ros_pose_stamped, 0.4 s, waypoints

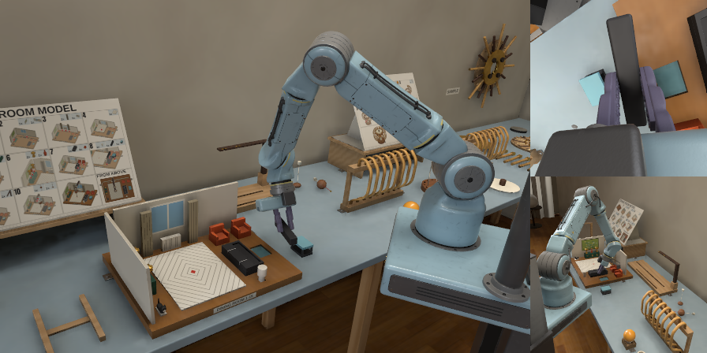R 452 45 93, -36 29 -89, 74 67 -8, 20. Base. Camera 176 1079 702, 30 -87 -40, -93 -35 7
pose: {position: {x: 0.4519, y: 0.0447, z: 0.0926}, orientation: {x: -0.405, y: -0.884, z: -0.057, w: 0.228}}
gripper: {position: 0.0205}
base: {forward: 0.0000, left: 0.0000, turn_left: 0.000}

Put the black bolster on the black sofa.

pose: {position: {x: 0.5300, y: 0.1030, z: 0.0893}, orientation: {x: -0.313, y: -0.913, z: -0.026, w: 0.259}}
gripper: {position: 0.0000}
